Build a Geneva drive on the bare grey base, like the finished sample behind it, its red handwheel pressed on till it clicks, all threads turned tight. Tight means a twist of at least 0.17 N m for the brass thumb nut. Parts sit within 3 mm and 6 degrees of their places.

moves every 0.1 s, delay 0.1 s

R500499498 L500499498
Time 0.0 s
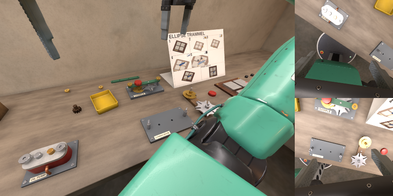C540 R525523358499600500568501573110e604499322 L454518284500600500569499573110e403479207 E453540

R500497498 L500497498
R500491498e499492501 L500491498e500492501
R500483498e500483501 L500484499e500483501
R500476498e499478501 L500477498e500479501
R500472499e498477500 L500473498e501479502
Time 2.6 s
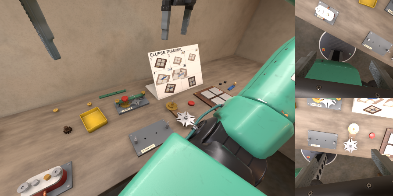C540 R526523358499600500568501573110e605500322 L454518284500600500569499573110e403479207 E453540

B488488433
B487487429
B486486425
B486486422
B486486421
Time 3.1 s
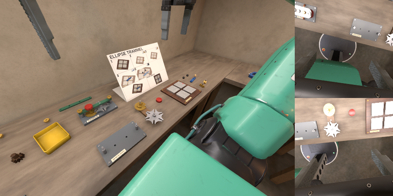C540 R525523358499600500568501573110e605500321 L454518284500600500569500573110e403479207 E453540

B485485420
B485485422
B486486423
B487487425
B487487431
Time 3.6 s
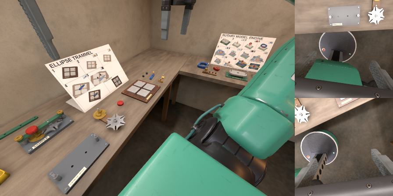C540 R525523358499600500568501573110e604500321 L454518284500600500569500573110e403479207 E453540

B488488436
B490489442
B491491448
B492492456
B494493465
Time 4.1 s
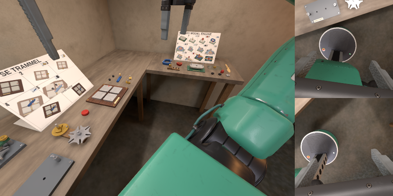C540 R525523358499600500568501573110e604499321 L453518284500600500569500573110e402479207 E453540

B495495473
B497497483
B499498492
hold
hold
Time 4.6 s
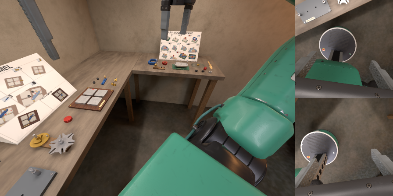C540 R525523358499600500568501573110e604499322 L453518284500600500569500573110e402479207 E453540

hold
hold
L493508501500499500500
L484518505500496500494
L474528509500487500500
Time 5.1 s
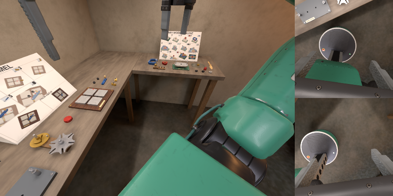C540 R525523358499600500568501573110e604500322 L452519285500600500568500573110e401479207 E453540

L467535512500477500487e490506498
L464538513500469500500e493504498
L463539514501464501492e495504500
L464540514501463501500e496504503
L463540514500463500492e496505506
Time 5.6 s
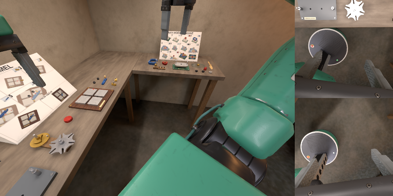C540 R525523358499600500568501573110e605500322 L435539292500600500528500596088e397483207 E453540

L463541514500463500500e497505509
L463540514501463501491e498505512
L463539514501462501500e498506515
L463540514500462501492e498508518
L463540514500463501500e489517519
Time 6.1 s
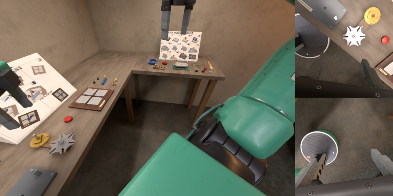C540 R525523358499600500568501573110e605500322 L414562301500600500457500590071e395486212 E453540

L463540514501463501492e476529518
L463541514501462500500e471536517
L463541514501463500496e473538517
L465539514500469501500e475540516
L468536512500476501500e482534516
